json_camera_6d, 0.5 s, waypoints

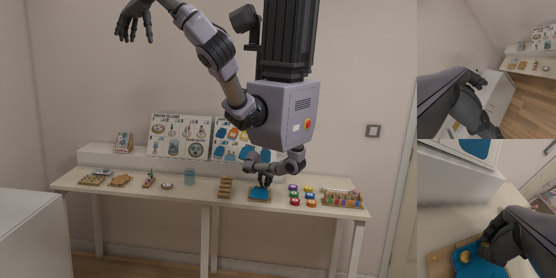R 338 284 2147, -3 96 29, 90 -10 43, 8, tips 15 34 124, 21 56 125, 5 59 125, -12 43 56, -28 40 51. L -235 -340 1198, -2 96 29, 74 21 -64, 96, tips 15 12 123, 26 -105 124, 5 -106 125, -16 -106 122, -40 -102 103. Base. Camera 1783, 2 -96 -29
{"right": {"position": [0.338, 0.284, 2.147], "rotation": [-0.443, -0.276, 0.853, 0.896, -0.102, 0.433], "gripper": 0.008, "thumb": [0.015, 0.034, 0.124], "index": [0.021, 0.056, 0.125], "middle": [0.005, 0.059, 0.125], "ring": [-0.012, 0.043, 0.056], "little": [-0.028, 0.040, 0.051]}, "left": {"position": [-0.235, -0.340, 1.198], "rotation": [0.675, -0.199, 0.711, 0.738, 0.213, -0.641], "gripper": 0.096, "thumb": [0.015, 0.012, 0.123], "index": [0.026, -0.105, 0.124], "middle": [0.005, -0.106, 0.125], "ring": [-0.016, -0.106, 0.122], "little": [-0.040, -0.102, 0.103]}, "base": [0.000, 0.000, 0.000]}

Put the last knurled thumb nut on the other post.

{"right": {"position": [0.340, 0.283, 2.145], "rotation": [0.324, -0.266, 0.908, 0.946, 0.117, -0.303], "gripper": 0.000, "thumb": [0.018, 0.050, 0.118], "index": [0.020, 0.048, 0.122], "middle": [0.005, 0.050, 0.121], "ring": [-0.012, 0.043, 0.056], "little": [-0.028, 0.040, 0.051]}, "left": {"position": [-0.235, -0.340, 1.198], "rotation": [0.675, -0.200, 0.710, 0.738, 0.213, -0.641], "gripper": 0.096, "thumb": [0.015, 0.012, 0.123], "index": [0.026, -0.105, 0.124], "middle": [0.005, -0.106, 0.125], "ring": [-0.016, -0.106, 0.122], "little": [-0.040, -0.102, 0.103]}, "base": [0.000, 0.000, 0.000]}
